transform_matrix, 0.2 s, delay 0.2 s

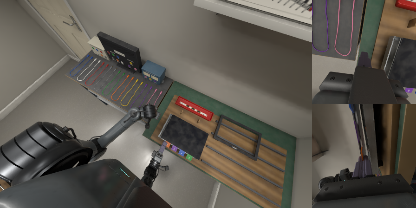R 247 -16 71, 99 10 2, 2 0 -100, 3. L 372 162 120, 25 3 -97, 10 -100 0, 0. Base. Camera 205 32 869, 30 21 -93, 58 -82 0
right matrix: 0.101 0.017 0.995 0.247 -0.995 -0.001 0.101 -0.016 0.003 -1.000 0.017 0.071; gripper: 0.003
left matrix: 0.964 0.096 0.249 0.372 0.092 -0.995 0.027 0.162 0.251 -0.003 -0.968 0.120; gripper: 0.000
base: 0.000 0.000 0.000

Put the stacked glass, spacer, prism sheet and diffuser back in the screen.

right matrix: 0.100 0.060 0.993 0.247 -0.994 -0.028 0.102 -0.012 0.034 -0.998 0.057 0.071; gripper: 0.000
left matrix: 0.964 0.096 0.249 0.373 0.092 -0.995 0.026 0.162 0.251 -0.003 -0.968 0.120
